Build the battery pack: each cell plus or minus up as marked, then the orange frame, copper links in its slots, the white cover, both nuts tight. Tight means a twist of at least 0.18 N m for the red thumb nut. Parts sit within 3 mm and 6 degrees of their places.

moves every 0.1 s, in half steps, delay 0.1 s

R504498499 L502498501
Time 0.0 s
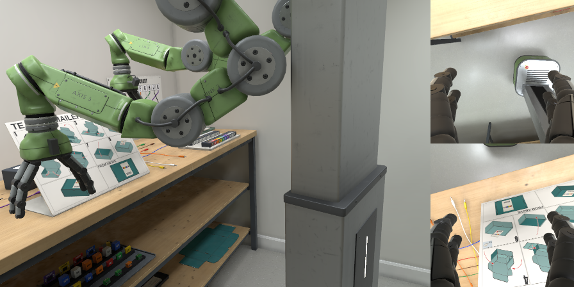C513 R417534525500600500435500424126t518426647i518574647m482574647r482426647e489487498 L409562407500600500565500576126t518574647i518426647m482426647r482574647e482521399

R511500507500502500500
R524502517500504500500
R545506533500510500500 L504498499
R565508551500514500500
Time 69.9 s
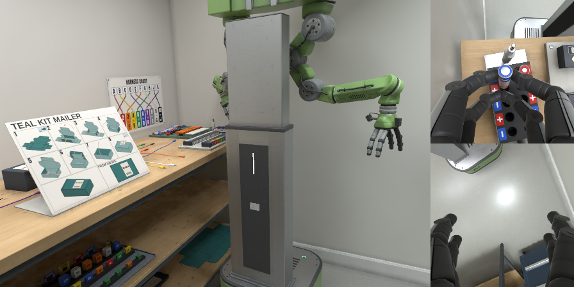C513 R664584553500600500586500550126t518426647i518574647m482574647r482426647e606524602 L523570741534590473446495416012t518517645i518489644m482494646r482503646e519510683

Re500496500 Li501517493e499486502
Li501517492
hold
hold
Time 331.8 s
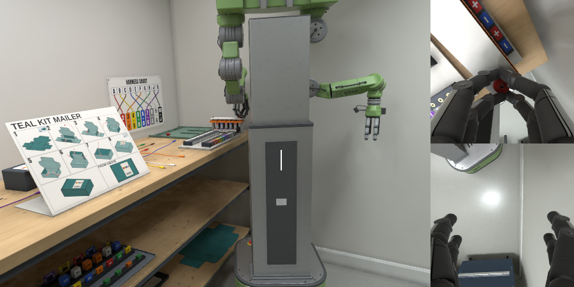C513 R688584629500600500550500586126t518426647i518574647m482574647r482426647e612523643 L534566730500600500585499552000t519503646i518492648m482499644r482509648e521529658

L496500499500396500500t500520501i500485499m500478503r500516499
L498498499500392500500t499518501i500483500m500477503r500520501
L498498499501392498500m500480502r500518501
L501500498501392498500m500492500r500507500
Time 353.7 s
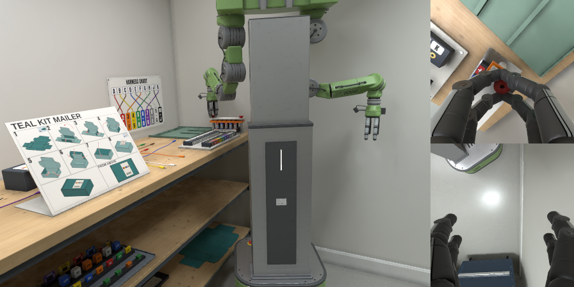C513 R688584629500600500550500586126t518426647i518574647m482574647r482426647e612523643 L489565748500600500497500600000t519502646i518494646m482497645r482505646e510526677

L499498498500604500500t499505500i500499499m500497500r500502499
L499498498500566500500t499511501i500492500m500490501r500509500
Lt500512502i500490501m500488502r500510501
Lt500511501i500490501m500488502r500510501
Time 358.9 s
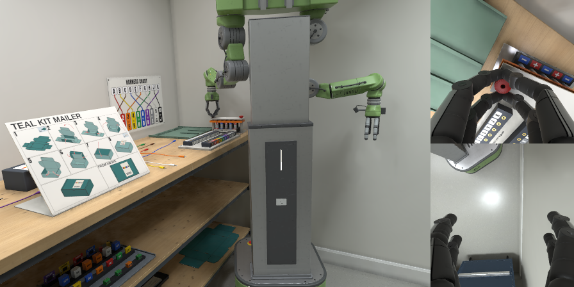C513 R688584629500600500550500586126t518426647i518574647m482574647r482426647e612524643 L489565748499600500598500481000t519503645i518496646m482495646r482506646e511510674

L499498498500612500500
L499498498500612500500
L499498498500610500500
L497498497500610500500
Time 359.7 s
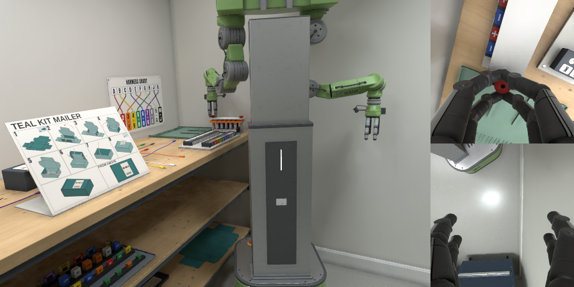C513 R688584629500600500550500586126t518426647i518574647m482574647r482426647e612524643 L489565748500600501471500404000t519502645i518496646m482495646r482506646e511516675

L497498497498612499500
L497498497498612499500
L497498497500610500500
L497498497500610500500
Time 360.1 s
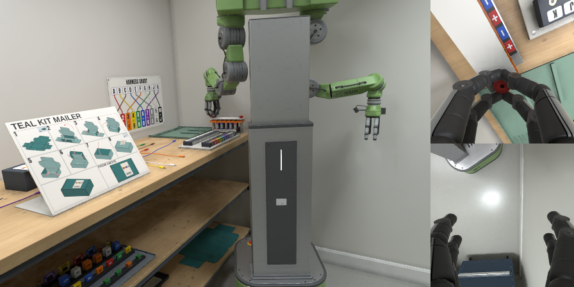C513 R688584629500600500550500586126t518426647i518574647m482574647r482426647e612524643 L489565748500600500410500457000t519502645i518495646m482495647r482506646e510519675

L497498497500610500500
L497498497500612500500t500492496
L497498497500612500500
L497498497500612500500
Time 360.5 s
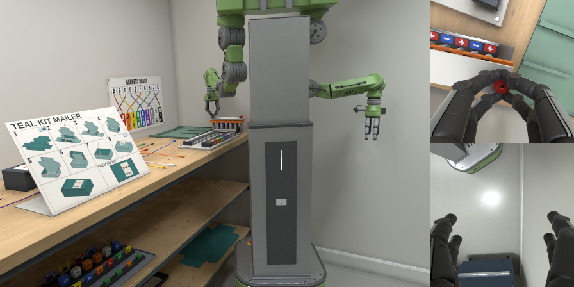C513 R688584629500600500550500586126t518426647i518574647m482574647r482426647e612524643 L489565748500600500404500528000t519502646i518494647m482495647r482506646e510521676

L497498497499610502500
L499500498501610502500
L497498497500612500500
L497498497500612500500
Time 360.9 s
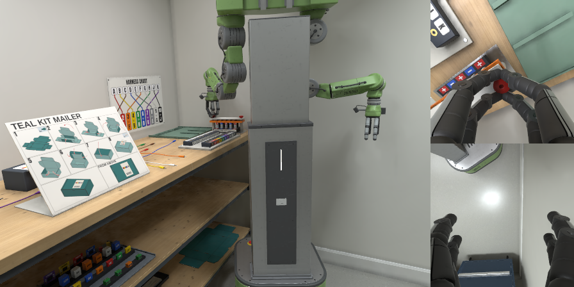C513 R688584629500600500550500586126t518426647i518574647m482574647r482426647e612524643 L489565748499600500456500590000t519503646i518493647m482495647r482506646e510525677

L497498497500612500500t500496497i500511494m500509495r500490495
L497498497500604500500t500504499i500501497m500499498r500500498
L497498497500564500500t500510500i500494499m500492500r500507500
L496498499500522500500i500493500m500491500r500508500
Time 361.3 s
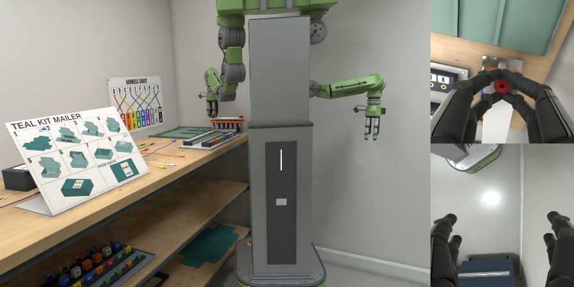C513 R688584629500600500550500586126t518426647i518574647m482574647r482426647e612524643 L489565748500600500541500591000t519506645i518493646m482494646r482507646e510527678

L498498499500504500500m500492501
Lr500505501
Lm500499500
L501500498r500501500
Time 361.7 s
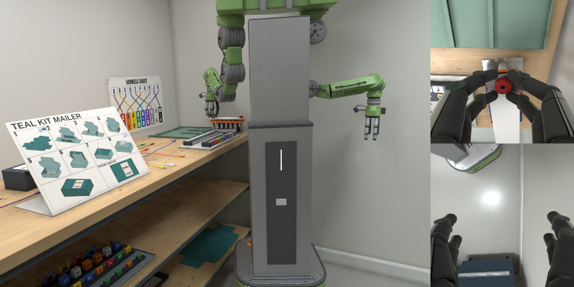C513 R687584629500600500550500586126t518426647i518574647m482574647r482426647e612524643 L489565748500600500546500589011t519514646i518486646m482486647r482515647e510527678

L501500498500492500500r500499500
L499500498500454500500
L499500496500412500500
L501500496500392500500
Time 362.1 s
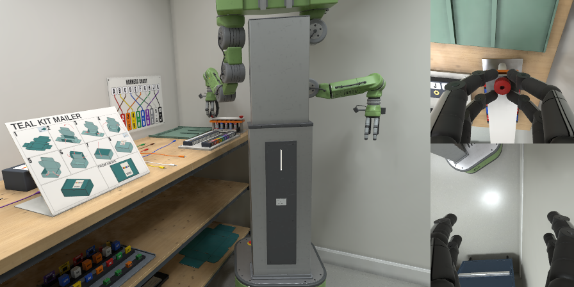C513 R688584629500600500550500586126t518426647i518574647m482574647r482426647e612524643 L489565748500600500523500597011t519514646i518486646m482486646r482514647e510526677

L501498498502390501500
L501498498502390501500
L501498498500388500500
L501498498500388500500
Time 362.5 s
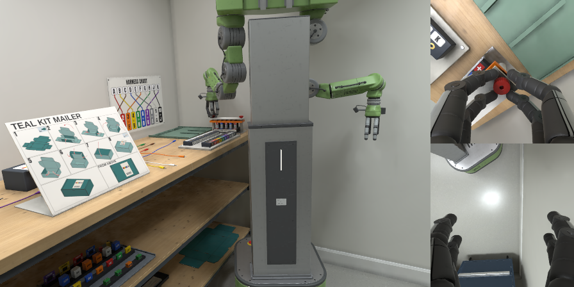C513 R688584629500600500550500586126t518426647i518574647m482574647r482426647e612524643 L489565748500600500443500582011t519514646i518486646m482486646r482514647e510522676

L501500498500390500500
L501500498502390501500
L499498498502390501500
L499498498501388498500
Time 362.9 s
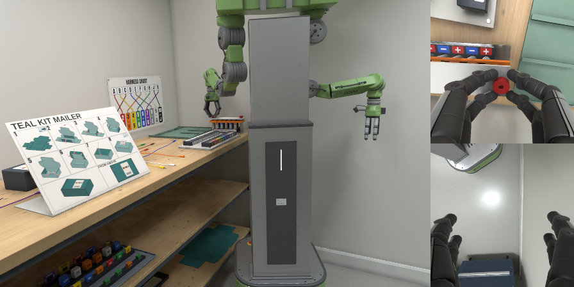C513 R688584629500600500550500586126t518426647i518574647m482574647r482426647e612524643 L489565748499600500403499524011t519514646i518486646m482486646r482514647e510519676

L501498498501388498500
L501500498500390500500e501488498
L501498498500390500500
L501498498502390501500
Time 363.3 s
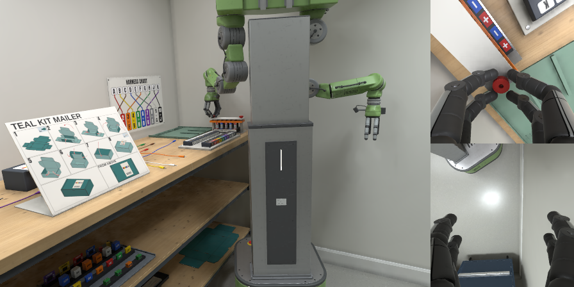C513 R688584629500600500550500586126t518426647i518574647m482574647r482426647e612524643 L489566748500600500423500436011t519514646i518486646m482486646r482514647e511515675

L499500498502388501500
L501498498500388500500
L501498498501390498500
L501498498502390501500e501488498
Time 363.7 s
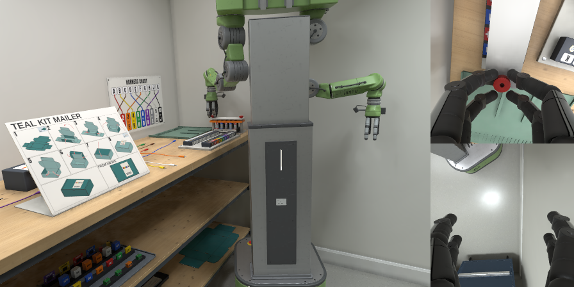C513 R688584629500600500550500586126t518426647i518574647m482574647r482426647e612524643 L489565748499600500487500401011t519514646i518486646m482486646r482514647e511512674

L499498498500388500500
L499500498500390500500
L501500498502390501500
L501498498502388501500e501490498
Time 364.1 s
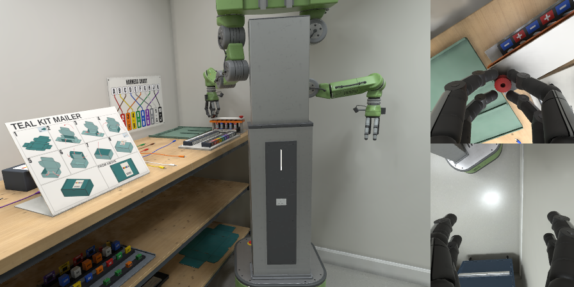C513 R688584629500600500550500586126t518426647i518574647m482574647r482426647e612524643 L489565748500600499564500423011t519514646i518486646m482486646r482514647e511508674

L501498498500388500500t500499501i500502500m500502500r500497500e500498500
L500498500500388500500t500496501i500505500m500504500r500495500
Re500498500 L500498500502390501500m500504500r500495500e500502500
L499498498502390501500t500495500i500505500m500504500r500494500
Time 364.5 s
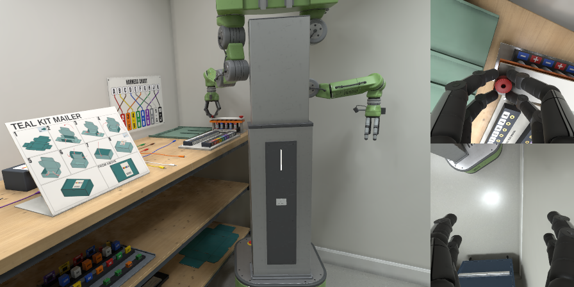C513 R688584629500600500550500586126t518426647i518574647m482574647r482426647e612523643 L489565748500600500600500507007t519512647i518489647m482488646r482511647e511506674

L499500498500396500500t500494500i500505500m500505500r500494500e501496498
L501498498500434500500t500494500i500505500r500495500
L500498500m500505500
Lt499495498i500505498m500505498r500495498
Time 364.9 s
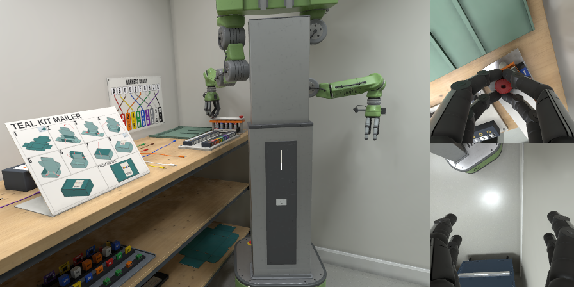C513 R688584629500600500550500586126t518426647i518574647m482574647r482426647e612523643 L489565747500600500579500562000t519507648i518493647m482492647r482506647e511506674

L498500499500500500500t499493496i500509496m500509496r500491496
L498500499500508500500t499491496i500512495m500512495r500488495
L498498499500546500500t500487494i500517492m500516492r500483492
L498498499502588501500t500488494
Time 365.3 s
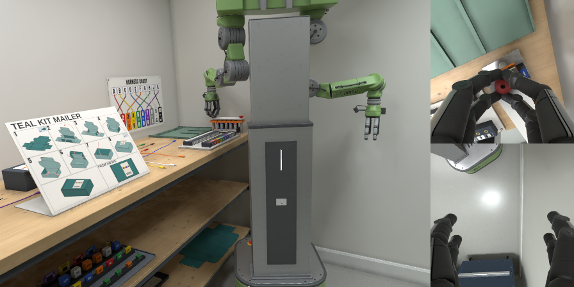C513 R688584629500600500550500586126t518426647i518574647m482574647r482426647e612523643 L489566747500600499582501557000t519505647i518494647m482493647r482505647e511506674

L498498499500608500500t500490495i500515493m500514494r500485493
L498498499500612500500m500513494
L498498499500612500500
L499498498500610500500t499489495i500517492m500515493r500483492
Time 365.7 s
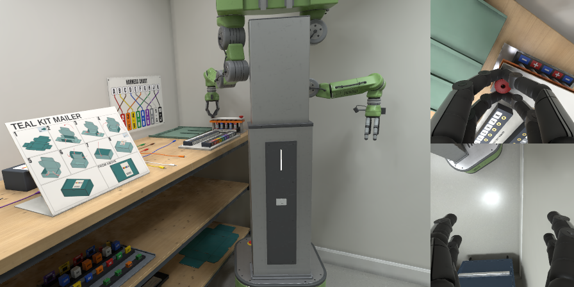C513 R688584629500600500550500586126t518426647i518574647m482574647r482426647e612523643 L489565748500600500600500491000t519505647i518494647m482494646r482505647e511508674

L499500498500612500500
L499500498500612500500t499490495i500514493m500513494r500486493
L499498496500612500500t499491496i500514494m500512495
L499498496500610500500
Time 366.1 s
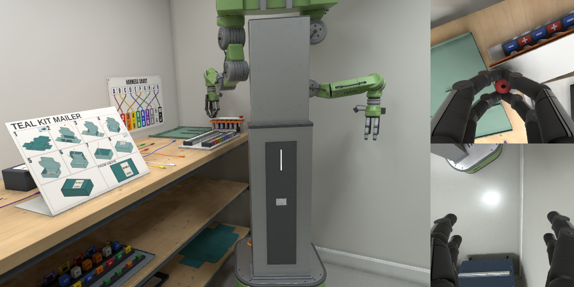C513 R688584629500600500550500586126t518426647i518574647m482574647r482426647e612523643 L489565748500600500560501420000t519505647i518494647m482494646r482505647e511512674

L497498497498610499500t499489494i500517491m500515492r500483491
L497500497498612499500i500517491
L497498497500612500500t499492496i500513494m500511495r500488494
L497498497500612500500t499490495i500516492m500514493r500485492
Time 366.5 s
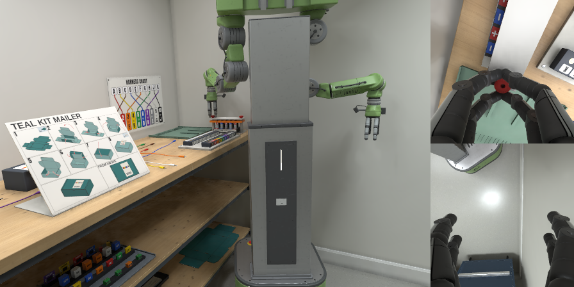C513 R688584629500600500550500586126t518426647i518574647m482574647r482426647e612523643 L489566748500600500482500402000t519504647i518494647m482494646r482505647e511515675

L497498497499612502500
L497498497499610502500
L497498497500610500500t500489495i500517492m500516493r500484492
L497498497500612500500
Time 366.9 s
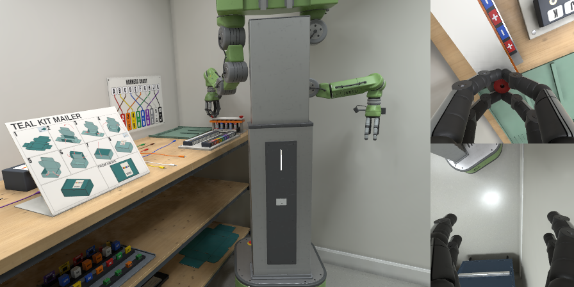C513 R688584629500600500550500586126t518426647i518574647m482574647r482426647e612523643 L489565748500600500410500457000t519504647i518493647m482493647r482504647e510519675

L497498497500612500500
L497498497500610500500t499492496i500515494m500513494r500487494
L497498497500610500500i500514494m500512494r500488494
L499500498500612500500i500513494m500511495
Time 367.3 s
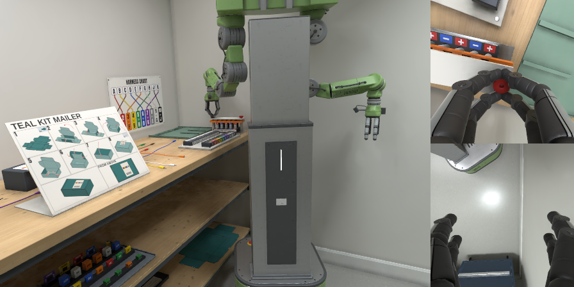C513 R688584629500600500550500586126t518426647i518574647m482574647r482426647e612523643 L489565748500600500404500528000t519504647i518493647m482494647r482505647e510521676

L499500496499612502500t500494497r500488494
L499498496499610502500t500494497
L499498496500610500500r500487494
L497498495500612500500
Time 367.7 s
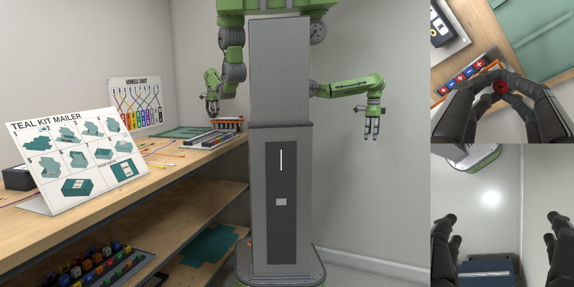C513 R688584629500600500550500586126t518426647i518574647m482574647r482426647e612523643 L489565748500600500456500590000t519503646i518495647m482494647r482505647e510524677

L497498495500612500500t500498498i500506496m500507496r500492495
L497498497499604502500t500506500i500497499m500498499r500502498
L497498497500564500500t500511500i500491500m500492500r500508499
L497498497500524500500t500511501i500489502m500491501r500508500
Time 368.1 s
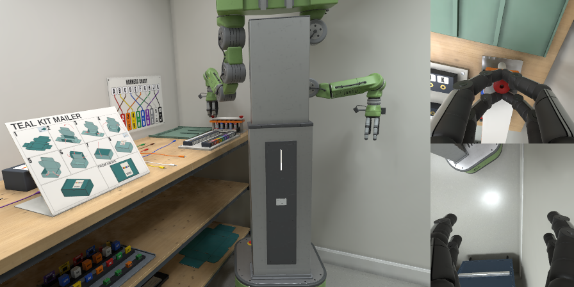C513 R688584629500600500550500586126t518426647i518574647m482574647r482426647e612523643 L489566748500600500536500593000t519504646i518496645m482494646r482507647e510527677

Li500491502m500491501r500507501
Lt500502501i500496501m500496501r500505501
Lm500499500r500504500
Lr500501500
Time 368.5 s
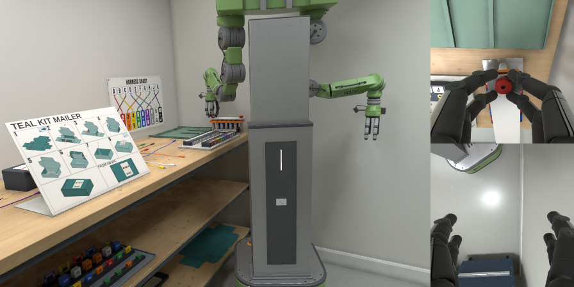C513 R687584629500600500550500586126t518426647i518574647m482574647r482426647e612523643 L489565748500600500545500589013t519515647i518486647m482485647r482515647e510527678

L502500499r500499500
hold
hold
hold
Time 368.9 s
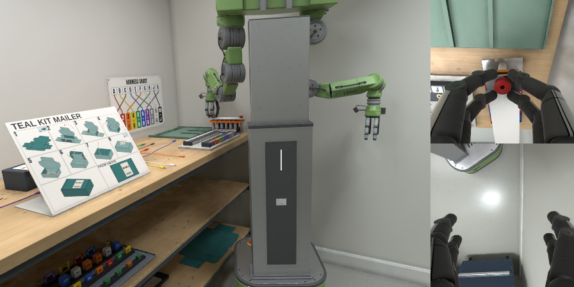C513 R688584629500600500550500586126t518426647i518574647m482574647r482426647e612523643 L489566748500600500545500589013t519514647i518486647m482485647r482515647e510527678

L501500498
L501500498500492500500
L501500498500454500500
L501500498500412500500
L499498498500394500500
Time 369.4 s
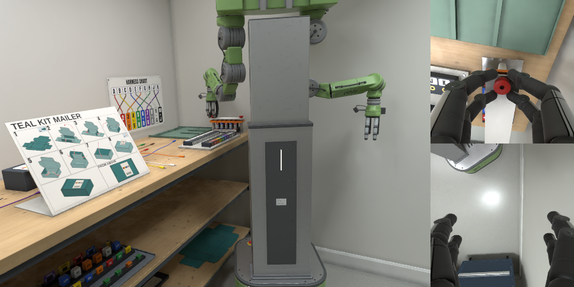C513 R687584629500600500550500586126t518426647i518574647m482574647r482426647e612523643 L489566748500600500523500597013t519514647i518486647m482485647r482515647e510526677

L499498498502390501500e502490494
L501498498502388501500
L501500498500388500500
L501500498500390500500
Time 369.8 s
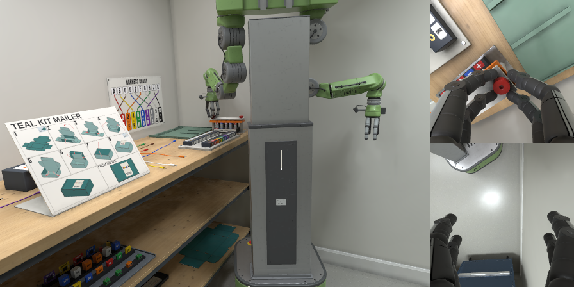C513 R688584629500600500550500586126t518426647i518574647m482574647r482426647e612523643 L489566748500600500443500582013t519514647i518486647m482485647r482515647e510524676

L501498498500390500500
L501498498500388500500e502488494
L501498498502388501500
L499498498502390501500
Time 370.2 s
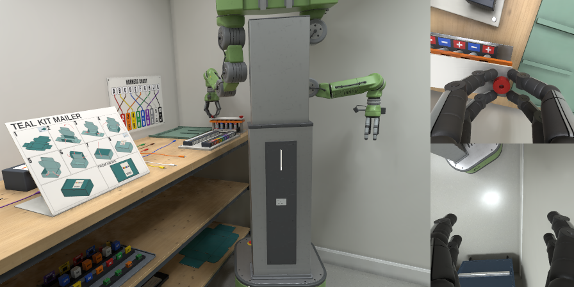C513 R688584629500600500550500586126t518426647i518574647m482574647r482426647e612523643 L489566748499600500401499513013t519514647i518486647m482485647r482515647e510520676

L499500498501390498500
L501498498501390498500
L501498498500390500500
L501498498500388500500e501488498
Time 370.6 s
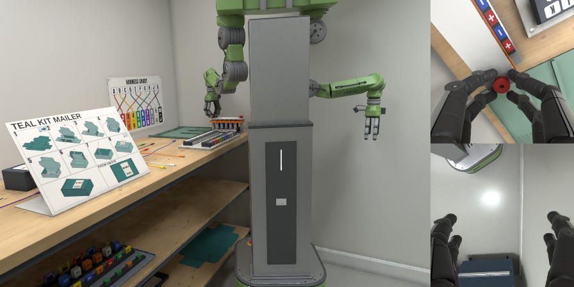C513 R688584629500600500550500586126t518426647i518574647m482574647r482426647e612523643 L489566748500600500423500436013t519514647i518486647m482485647r482515647e510516675

L501500498502388501500
L499500498502390501500
L501500498500390500500
L501498498500388500500
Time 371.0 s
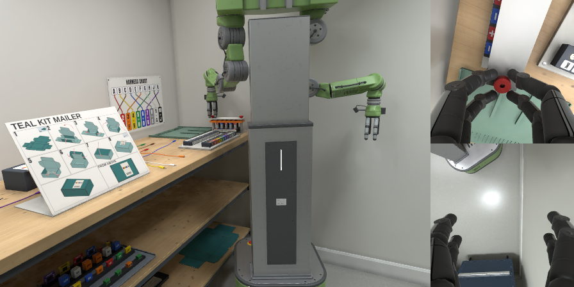C513 R688584629500600500550500586126t518426647i518574647m482574647r482426647e612523643 L489566748499600500497500400013t519514647i518486647m482485647r482515647e511513674

L501498498500390500500
L499498498502390501500
L499498498502390501500e501490496
L501498498502390499500
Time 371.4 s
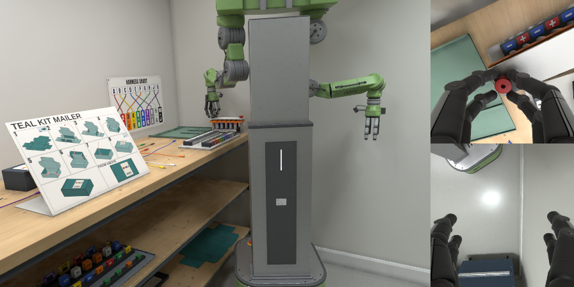C513 R688584629500600500550500586126t518426647i518574647m482574647r482426647e612523643 L489566748499600500579500438013t519514647i518486647m482485647r482515647e511508674

L501500498501388498500t500496500i500503500m500503500r500497500
Re500498500 L501500498500390500500t500494500i500506500m500505500r500494500e500496500
L499498498500388500500t500494500m500505500e500502500
L499498498500388500500t500494500i500506500m500506500r500494500e500502500
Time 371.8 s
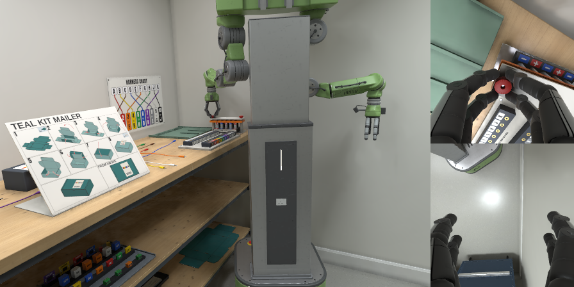C513 R687584629500600500550500586126t518426647i518574647m482574647r482426647e612523643 L489566748500600500600500507005t519510647i518489647m482488647r482511647e511507674

L500498500502398501500t500495500i500506500m500506500r500494500
L500498500502436501500m500506500r500499500
L501498498500476500500t500496498i500505498m500505498r500496498
Lt500493497i500510496m500509496r500492497
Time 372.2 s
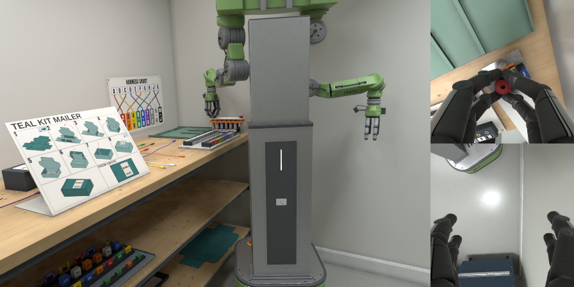C513 R688584629500600500550500586126t518426647i518574647m482574647r482426647e612523643 L489566747500600500579500562000t519506648i518493648m482493648r482507647e511506674

Lt500491495i500512494m500511494r500488495
Lt499490496i500513494m500511495r500488495
Lm500512495
L498498499500524500500m500511495
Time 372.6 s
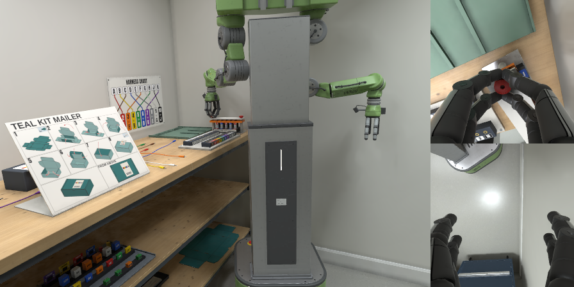C513 R688584629500600500550500586126t518426647i518574647m482574647r482426647e612523643 L489566748500600500578500562000t519505647i518494647m482494647r482505647e511506674

L498498499500570500500t500493497i500511495m500510496r500490496
L498498499500600500500i500510496m500508496r500491496
L499498498500610500500i500511495m500509495
L499498498500612500500t500492496i500512494m500510495r500489495
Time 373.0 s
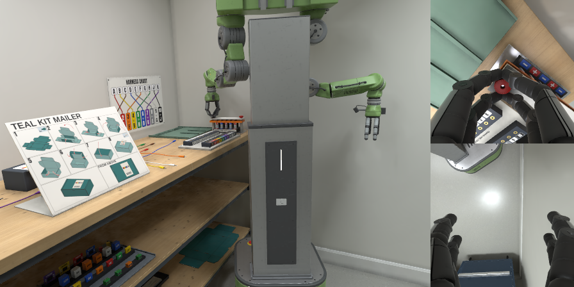C513 R688584629500600500550500586126t518426647i518574647m482574647r482426647e612523643 L489566748500600500599500513000t519505647i518494647m482494647r482506647e511507674

L498498499500612500500t500491496i500513494m500511495r500488495
L499498498500610500500i500514494m500512495r500487494
L501498498500612500500t499491495i500514493
L499498498500612500500t499494497i500510496m500510496r500489495
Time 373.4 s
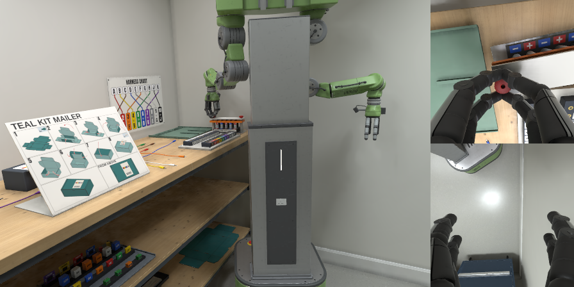C513 R688584629500600500550500586126t518426647i518574647m482574647r482426647e612523643 L489566748500600500569500427000t519503646i518495647m482495647r482506647e511511674

L499498498500612500500i500510495
L499498498500610500500t500493497i500511494m500512494r500487494
L499498498500610500500t500494497i500511495m500511495r500488495
L499498498500612500500i500511495
